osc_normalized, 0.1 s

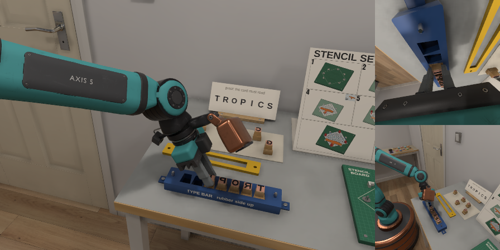R 585 78 42, 42 -27 -87, 55 84 0, 21. Camera 369 -419 542, 26 80 -54, 96 -29 2

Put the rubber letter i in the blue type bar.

[-0.002, 0.001, 0.000, 0.000, 0.000, 0.000, 0.26]
